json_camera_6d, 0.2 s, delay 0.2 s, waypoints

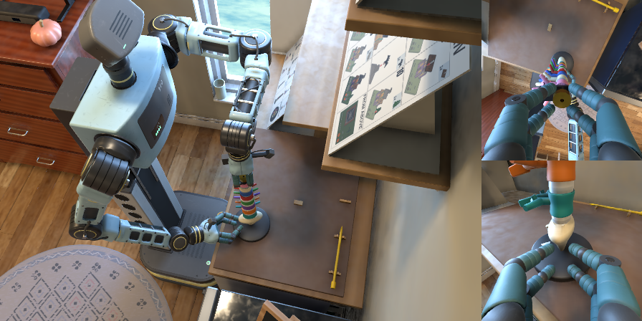R -15 230 1539, 89 -14 43, 35 80 -49, 20, tips 18 -18 131, 19 18 131, -19 17 131, -19 -18 131. L 8 46 1256, 8 49 87, 8 86 -50, 17, tips 19 17 131, 19 -16 131, -19 -18 132, -19 15 131. Base. Camera 2257, -8 -50 -87
{"right": {"position": [-0.015, 0.230, 1.539], "rotation": [0.272, -0.589, -0.761, 0.354, 0.796, -0.490], "gripper": 0.020, "thumb": [0.018, -0.018, 0.131], "index": [0.019, 0.018, 0.131], "middle": [-0.019, 0.017, 0.131], "ring": [-0.019, -0.018, 0.131]}, "left": {"position": [0.008, 0.046, 1.256], "rotation": [0.994, -0.107, -0.032, 0.077, 0.865, -0.496], "gripper": 0.017, "thumb": [0.019, 0.017, 0.131], "index": [0.019, -0.016, 0.131], "middle": [-0.019, -0.018, 0.132], "ring": [-0.019, 0.015, 0.131]}, "base": [0.000, 0.000, 0.000]}

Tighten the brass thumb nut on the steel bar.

{"right": {"position": [-0.015, 0.231, 1.542], "rotation": [0.277, -0.593, -0.756, 0.356, 0.794, -0.492], "gripper": 0.019, "thumb": [0.018, -0.018, 0.131], "index": [0.019, 0.018, 0.131], "middle": [-0.019, 0.018, 0.132], "ring": [-0.019, -0.018, 0.131]}, "left": {"position": [0.008, 0.047, 1.256], "rotation": [0.723, -0.625, 0.293, 0.686, 0.603, -0.408], "gripper": 0.015, "thumb": [0.018, 0.016, 0.131], "index": [0.019, -0.015, 0.131], "middle": [-0.019, -0.015, 0.131], "ring": [-0.019, 0.016, 0.131]}, "base": [0.000, 0.000, 0.000]}
